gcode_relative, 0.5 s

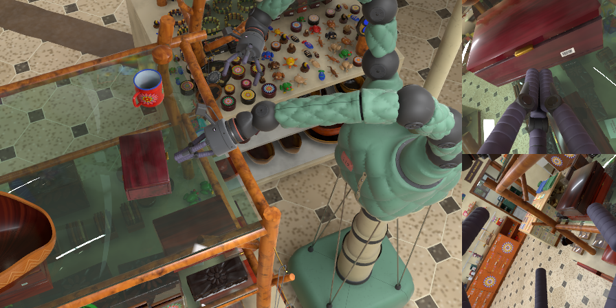R 478 -280 1480, 62 78 -7, 72 -60 -34, 102. L 774 6 1587, 92 -13 -38, -14 -99 0, 2. Camera 977 838 2811, -22 -53 -82, -92 39 0

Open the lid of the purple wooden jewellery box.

T1 G91 G1 X-0.5 Y-0.1 Z0.1 A0.0 B0.0 C0.0 S102.0
T2 G91 G1 X11.8 Y-3.2 Z-0.9 A0.0 B0.0 C0.0 S0.4
